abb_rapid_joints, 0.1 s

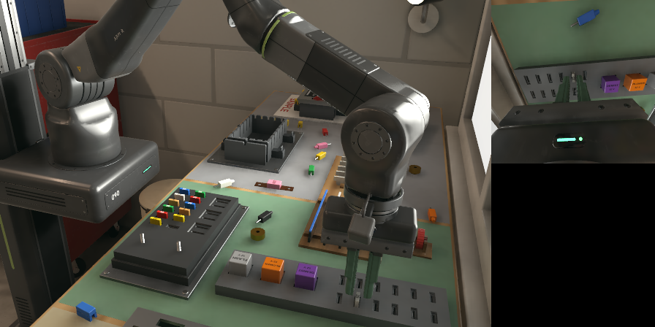R joints 17 63 51 0 67 71, 684 -255 47, 0 0 -100, -100 -4 0, 13. Torso joints 419. Base. Camera 697 -773 466, -29 85 -43, 95 33 0
MoveAbsJ [16.6,62.7,50.9,-0.2,66.5,71.4], vmax, fine, tool0;
g_MoveTo 12.7;
Set_torso [419.5];
Set_base [0.0,0.0,0.0];

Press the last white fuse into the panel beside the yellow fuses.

MoveAbsJ [16.6,63.4,51.2,-0.1,65.5,71.4], vmax, fine, tool0;
Set_base [0.0,-0.1,0.0];
